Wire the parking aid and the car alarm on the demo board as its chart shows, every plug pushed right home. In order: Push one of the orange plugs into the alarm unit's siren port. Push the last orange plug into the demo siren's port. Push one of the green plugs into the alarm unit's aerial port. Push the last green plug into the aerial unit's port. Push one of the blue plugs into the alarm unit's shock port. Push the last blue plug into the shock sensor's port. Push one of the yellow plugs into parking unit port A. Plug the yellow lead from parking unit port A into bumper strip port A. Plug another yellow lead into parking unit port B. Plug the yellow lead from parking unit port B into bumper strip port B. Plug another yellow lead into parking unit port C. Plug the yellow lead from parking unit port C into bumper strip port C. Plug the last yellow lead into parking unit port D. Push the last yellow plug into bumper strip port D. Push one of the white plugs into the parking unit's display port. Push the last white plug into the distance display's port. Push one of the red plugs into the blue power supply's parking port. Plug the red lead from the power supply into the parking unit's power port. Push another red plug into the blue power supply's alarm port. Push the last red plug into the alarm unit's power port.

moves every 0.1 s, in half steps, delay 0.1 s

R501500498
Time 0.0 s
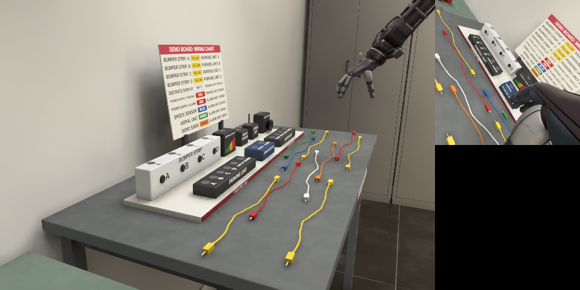C515 R610534545500600500400500505081t513490603i518589604m503590605r489590602l476588586e675442525

Rm500499500
Ri498500500m500484499r500491501l500498501
R499498497i496500500m500463488r500464495l502480506
Ri496500500m501454468r502447472l505455497
Rm502466464r502459456l506450473
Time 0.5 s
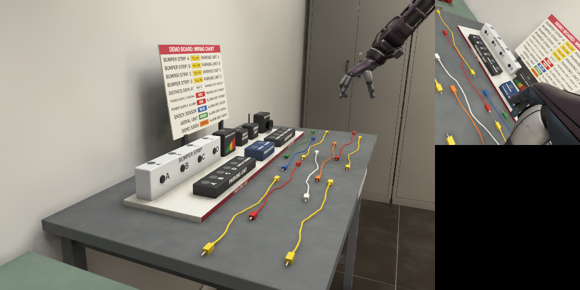C515 R610534545500600500400500505077t513490603i516589604m503570603r489574603l477581589e675442526

Rm501486475r502482464l503470461
Rl502491470
Rm500499495r500500496l500500487
Rm500500496r500501496
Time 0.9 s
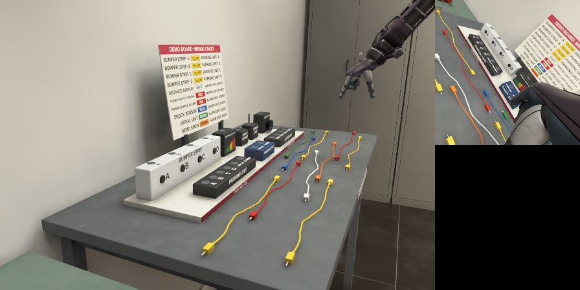C515 R610534545500600500400500505060t513489603i513588604m505537566r492533559l482532553e675442525

R500500500502500501500
R502500513505504504500r500500498
R504502533513508506500
R510504554520514509500
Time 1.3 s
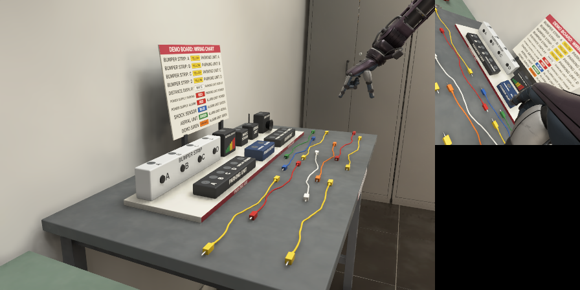C515 R610534547498600503400498507060t513489603i513588604m505537563r492534556l482532551e676443526

R514508572526520511500
R521514585530524510500
R528522589534528505500e562568556
R531532584536530499500e560584560
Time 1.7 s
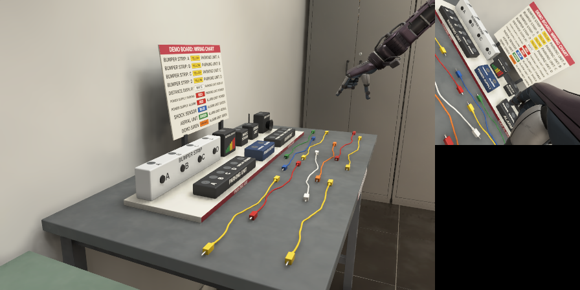C515 R613535561493598519402490518060t513489603i513588604m505537563r492534556l482532551e685449534

R533542572534530492500e548594558
R532546557532530487500e535598554
R527548540527528481500e520602549
R518544521525522476500e501600542
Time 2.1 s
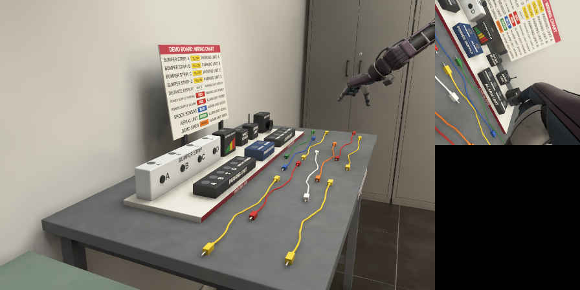C515 R621544579506590543408488538060t513489603i513588604m505537563r491534556l482532551e696468545

R511538506521518473500e491588535
R506530496517514474500e479578527
R501520490512510477500e475564519
R497512489508506482500e481542513
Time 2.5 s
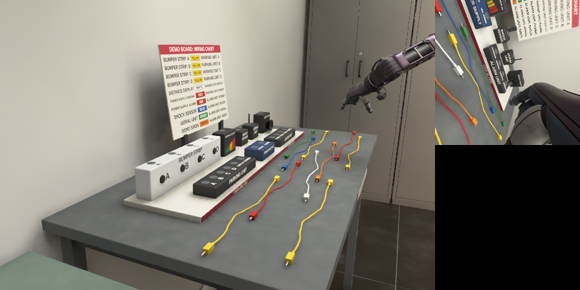C515 R624551581524582552412496547060t513489603i513588604m505537563r492534556l482532551e695485553

R497506491506504487500e487528508
hold
hold
hold
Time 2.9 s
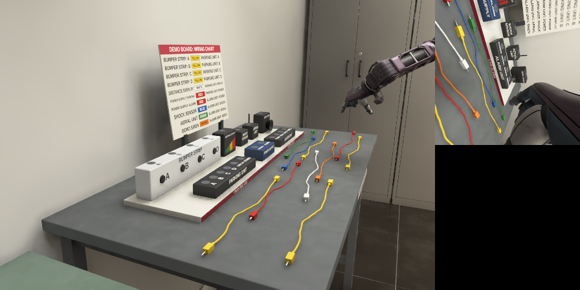C515 R624553580534577554413503550060t513489603i513588604m505537563r492534556l482532551e692492554

hold
hold
R499498497
R499498496
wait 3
B499497501
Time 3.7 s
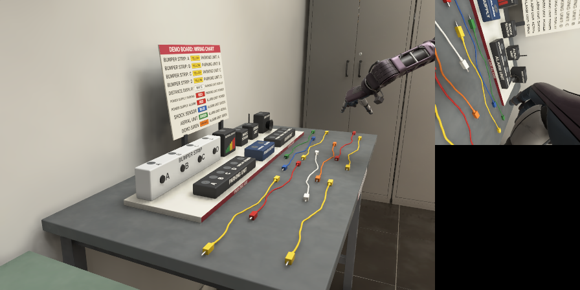C515 R624552579533577554413502550060t513489603i513588604m505537563r492534556l482532551e692492554

B497488505
B495476509
B492465513
B490457516
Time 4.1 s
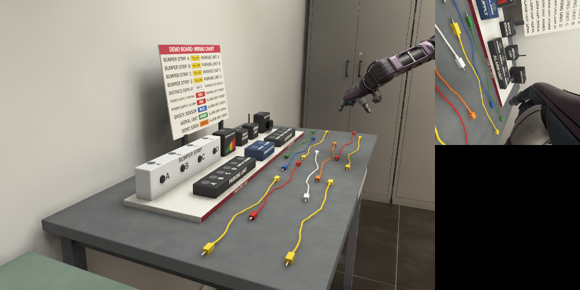C515 R623552584532577555412502548060t513489603i513588604m505537563r492534556l482532551e692492559

B489452518
B489449519
B490450519
B490452519
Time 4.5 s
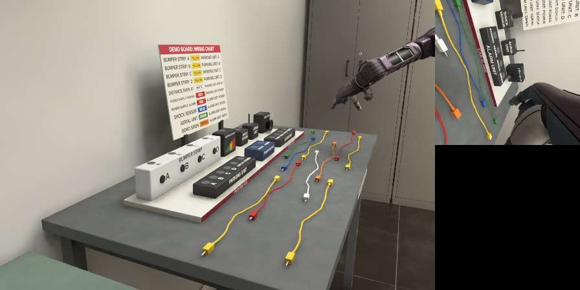C515 R622553600530577556410503544060t513489603i513588604m505537563r492534556l482532551e691492579

B491459516
B493468512
B495479508
B497489504
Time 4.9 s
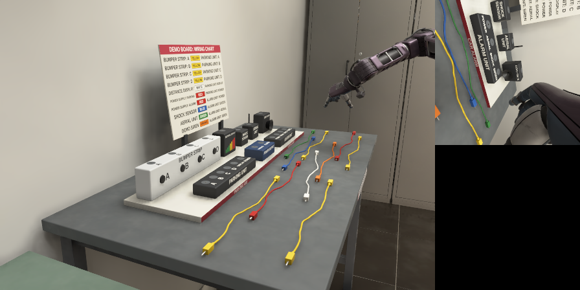C515 R618553615527577558408503539060t513489603i513588604m505537563r492534556l482532551e689492597

hold
hold
hold
hold
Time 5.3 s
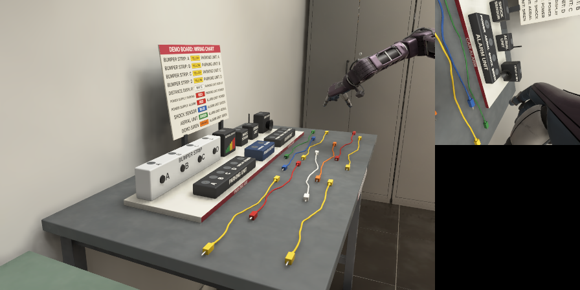C515 R618552615526577558408502539060t513489603i513588604m505537563r492534556l482532551e688492599

R499524502t500503501i499497501
R497548497t500512501i499488501
R495574496i500488501
R495594496t500512500i500490500
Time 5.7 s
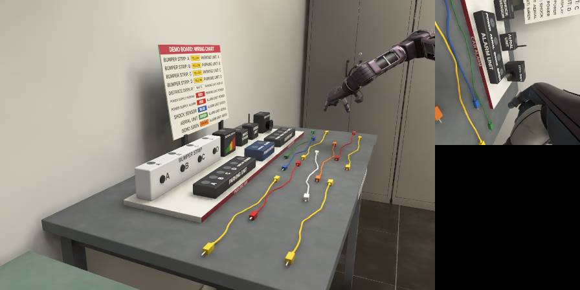C515 R618557616527577558408503539053t513494604i512582606m505537563r492534556l482532551e687494600

R497598497t500511500i500490500
R497592497t500513500i500490500
R499574497t500512500i500490500
R501554498t500510500i500489500
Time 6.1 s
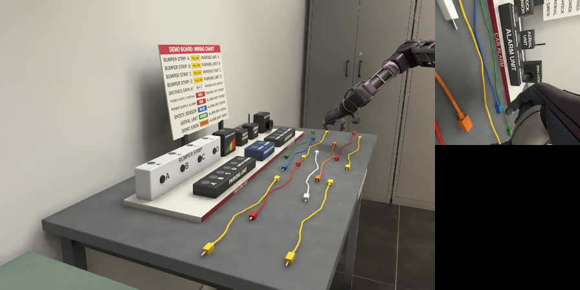C515 R617579616527577558408503539027t513512605i513566606m505537563r492534556l482532551e679502600

R501528498t500508500i500494500
Rt500502500i500495500
Rt500503500
Rt500506499i501490498m500500499r500500499l501501499
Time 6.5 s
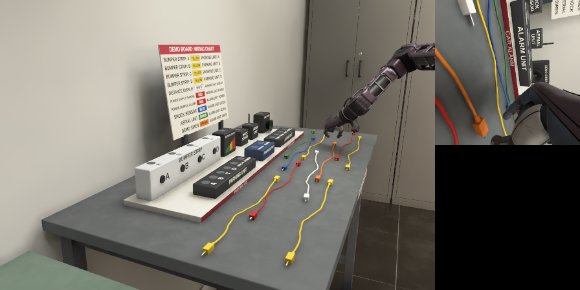C515 R617584616527577558408503539015t513520605i513559606m505537563r492534556l482532551e677506600

Rt500502500i500499500m501500500r500501500
R503510499t500498500i500504500r500501500
R506528502503500499500i499506500r500500501
R505538504
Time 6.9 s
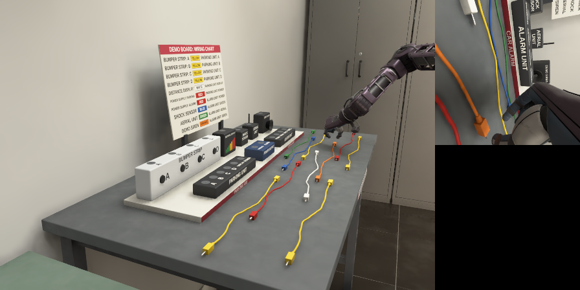C515 R617585616527577558408502539011t513522604i513556606m506537562r492534555l482533550e676506600

R504534501
R501522498
R501510498r500500499
hold
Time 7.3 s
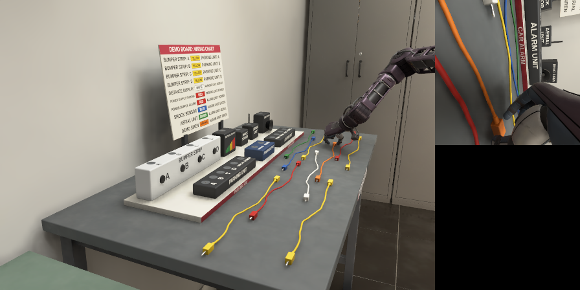C515 R618592616527576559408503539015t513520605i513559605m506537563r492534556l483533550e674510599

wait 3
R500504500
R500508500
R501498498
hold
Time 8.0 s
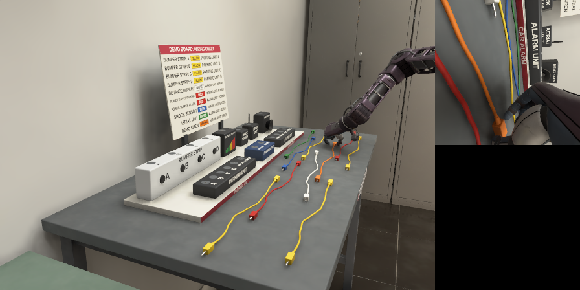C515 R618592617527576559408502539015t512520604i512558605m506537563r492534555l483533550e674511599

hold
hold
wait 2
Rt500504500i500497500m499500500
R500500500t500505500i500496500
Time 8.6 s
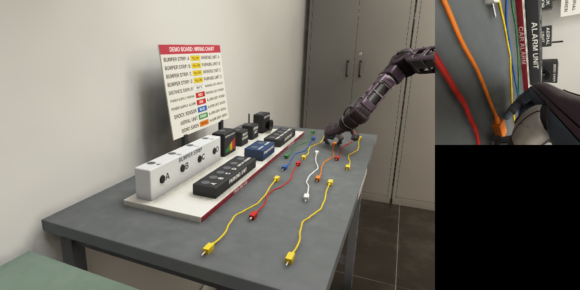C515 R618592617527576559408503539015t513520605i513559605m506537563r492534555l483533550e674510599

Rt500505500i500496500
Rt500504500i500496500
Rt500504500i501495500
Rt500504500i501495500
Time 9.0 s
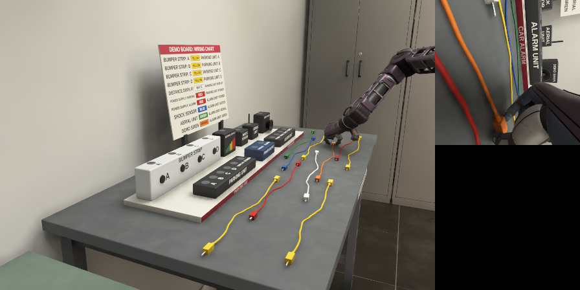C515 R618592617527576559408503539008t513525605i512555605m505537562r492534555l483533550e674511599

Rt500505500i501495500
Rt500505500i501494500
Rt500501499i500497499
Rt500505498i501493498m500500499
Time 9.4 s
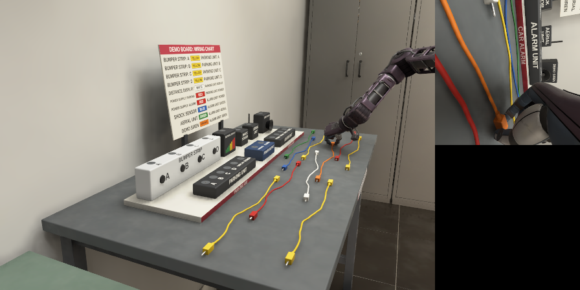C515 R618592617527576559408502539003t513529605i513552606m505537563r492534555l483533550e674510599

Rt501510496i502489496m500500497r500500498l500500498
Rt501511496i502489496
Rt501511496i502488495m500500497r500500497l500500498
Ri502488496m500500497l500500498
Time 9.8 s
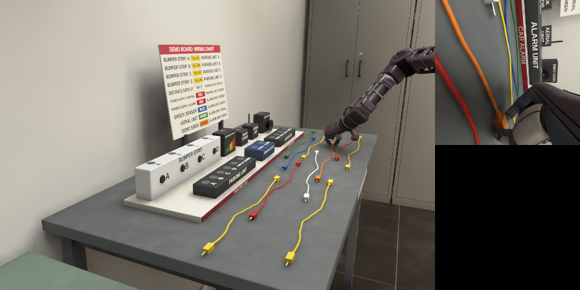C515 R618592617527576559408502539001t513530604i513551606m505537561r492534554l482533548e674510599

Rt501509497i502490497r500500498
Rt501510497i502489497m500500497r500500498l501500498
Rt501511497i502488496r500500498
Rm500500498r500500498l500501498
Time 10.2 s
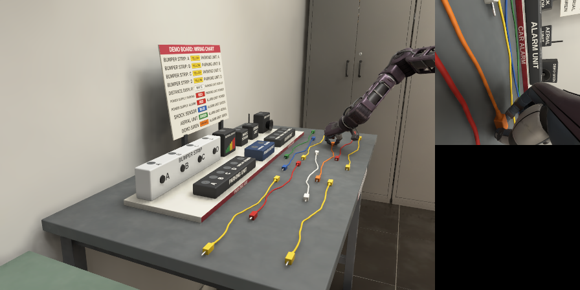C515 R618592617527576559408502539001t513530604i513551605m505537557r492534551l482533546e674510599

R501492498m500500498r500500498
R501472498499502502500
R500452500496504507500t500507497i501492497m500500498r500501498l500501499
R501442503489510515500t500504498i500495498r500501499
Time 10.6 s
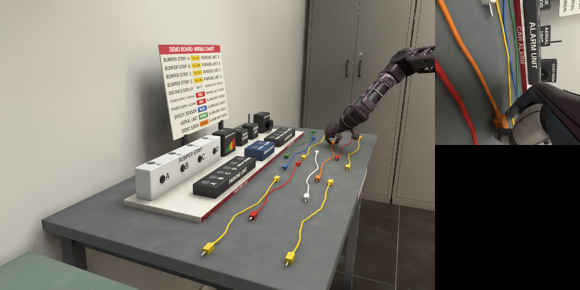C515 R618591617527576559408503539001t513530604i513551605m505537555r492534549l482534544e675509599

R499442502484516524500m500500501r500502500
R496444505481518527500i501495499l500499501
R491448508480518529500t501505499m500500502r500500501
R484454511480518529500
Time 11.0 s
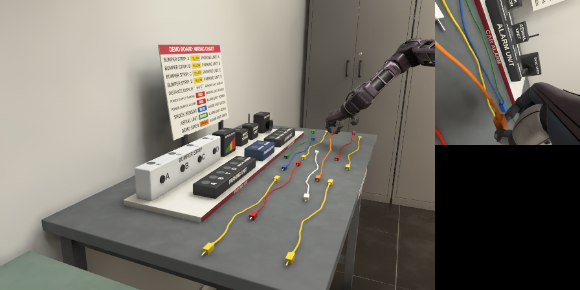C515 R617578617520585548412494548002t513529604i513551605m505537554r492535548l482535544e681500600

R475458517480518529500
R468464521481518527500
R465470522481518527500
R463474524480518529500
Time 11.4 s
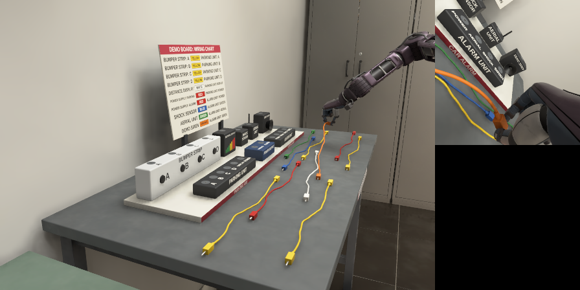C515 R612570620507594533422484561002t513529604i513551606m505537555r492535549l482534544e685496600

R463478524482518530500
R461482523482518528500
R458484524481518527500
R458486524480518529500
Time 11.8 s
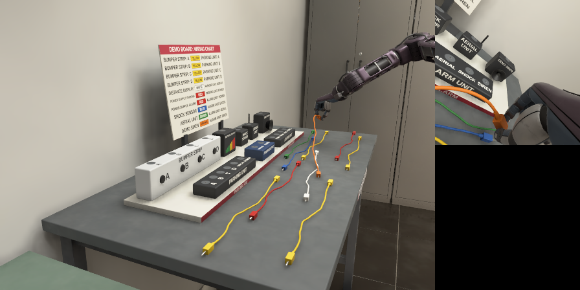C515 R604566625491598520435479573002t513529604i513551606m505537555r492535549l482534544e684497600

R458486524480518529500
R460488525482518528500r499500501l501500501
R460488525482518528500
R458488524482518530500m500500501
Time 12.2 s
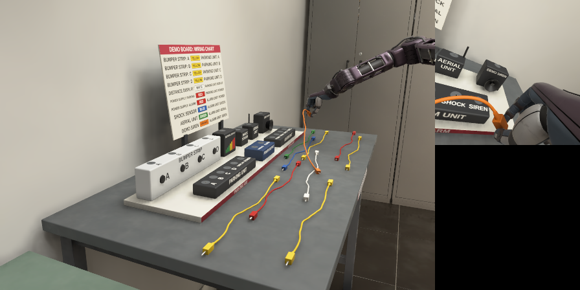C515 R595563630473596508449479583002t513529604i513551606m505537555r492535549l482534545e681500600

R460490525480518529500
R461490523480518529500
R460490525482518530500
R458492524482520528500
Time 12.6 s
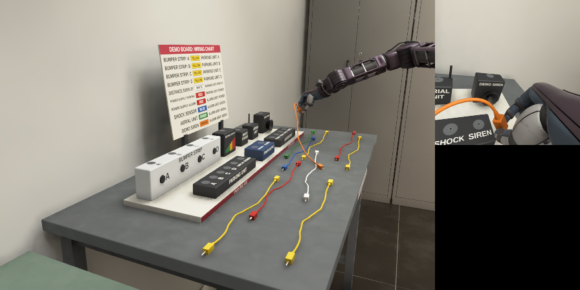C515 R586561636454589499465483592002t513529604i513551606m505537556r491535550l482534545e677504600

R458496524481520527500
R459500522480518529500t501507498i501493497m500500499
R462508521482518530500t501508498i501492497r500501499l500500499
R467522519482518528500t501510497i501491497m500500498r500501498
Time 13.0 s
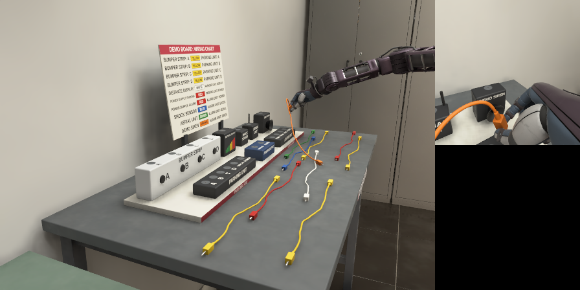C515 R578560640439579495478489597002t513529604i513551606m505537556r491535550l482534545e670509598

R475534513484516524500t501511497i501490497l500501498
R485540508488512517500t502512496i502489496m500501498r500501498
R492536504495506509500t502510497i502490497
R498520499t501506498i501494498
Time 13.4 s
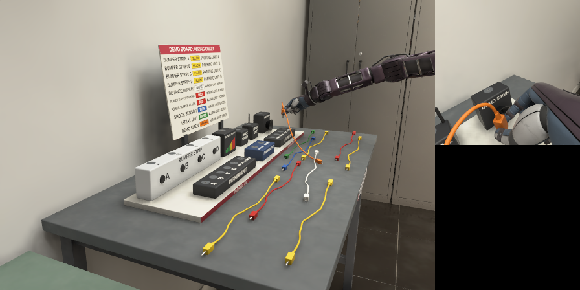C515 R570566644424565494492500600002t513530604i513551605m505537554r491536548l482535543e663516596

Rt501505499i500495499m500500501r500500501l500500501
Rm500499502r500499501
Rr500499502l501499501
Rl501499501
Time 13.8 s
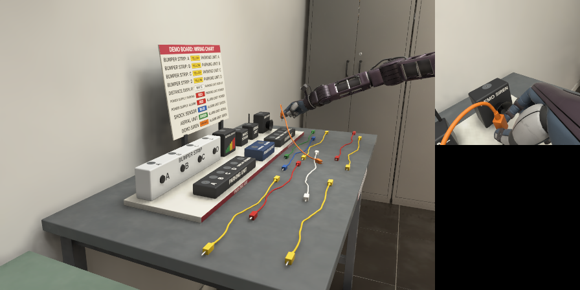C515 R570569645423564494492500600003t513529605i513551606m505538554r491536548l482535544e662519595

hold
hold
R503496499
hold
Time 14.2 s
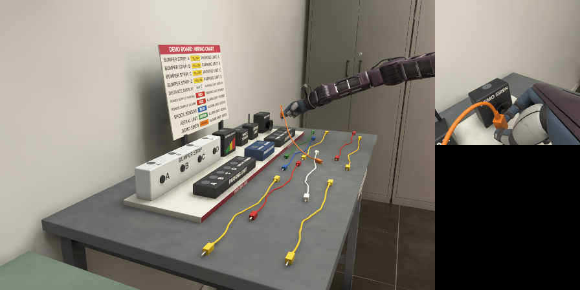C515 R570569645423564494493500600002t513529605i513551606m505537555r491535550l482534545e662519595

hold
hold
R501500496t501508497i501491497m500500501
R504504495499500502500t502510496i502489496m500500499r500500499l500501499
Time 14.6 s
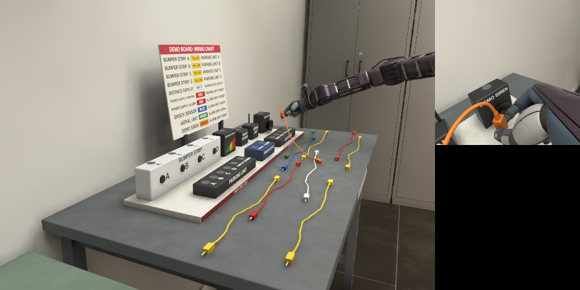C515 R570568645423564494492500600002t513529605i513551606m505537555r491535550l482534545e662518595

R504506493499500504500t502511496r500501498
R505506491m500501498
R505506491499500502500l500500499
R507506492497500503500
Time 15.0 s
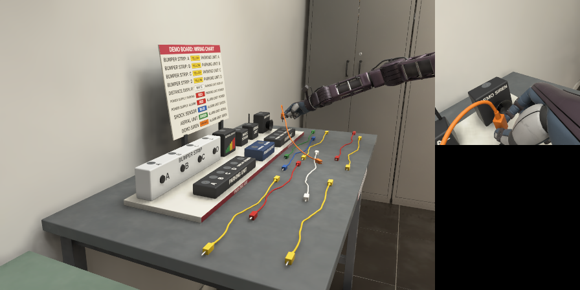C515 R570570644422562494492501600002t513529604i513550605m505537554r491536548l482535544e663519595

R507508492
R505508491499500504500
R505506491499500504500
R505506491
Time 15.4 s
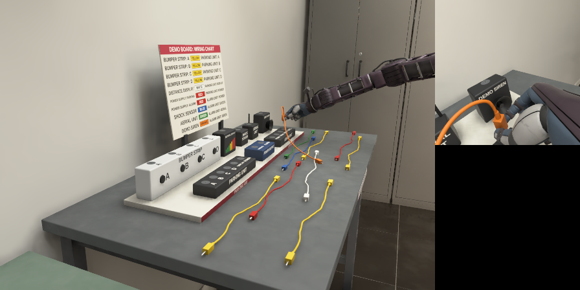C515 R571571643421561493493502600002t514529604i513550605m505538553r492536548l482535543e664520595

R504506493499500504500
R505508491
R504508493
R504508495499500502500
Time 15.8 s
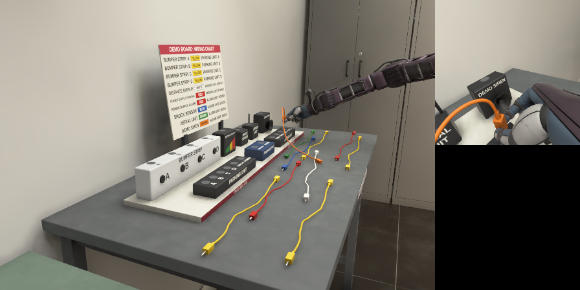C515 R572573642419559492492503600002t514529604i513550605m505538553r492536548l482535543e665520595

R503510497
R501512496
R501510498
R501508498
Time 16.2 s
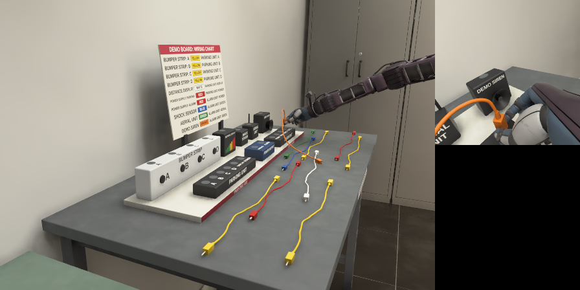C515 R572576641419558492492503600002t514529604i513550605m505538553r492536548l482535543e665522595

R501506498
R501508496
R501506496
hold
